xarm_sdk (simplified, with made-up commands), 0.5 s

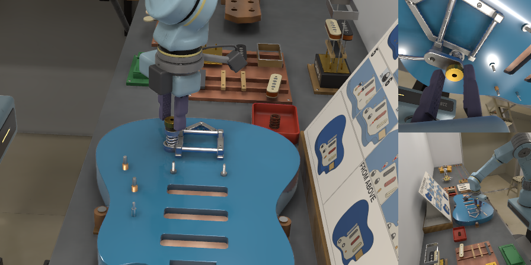R 492 -2 100, 0 0 -100, 61 -79 0, 28. Base. Camera 525 -871 583, 0 87 -50, 100 2 4
arm.set_servo_cartesian([492.3, -1.8, 99.8, -179.9, 0.2, 37.9])
arm.set_gripper_position(336)
base.move(0.0, 0.0, 0.0)

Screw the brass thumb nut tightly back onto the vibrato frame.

arm.set_servo_cartesian([496.9, 12.2, 100.4, -179.6, 0.0, 104.6])
base.move(0.0, -0.2, 0.0)
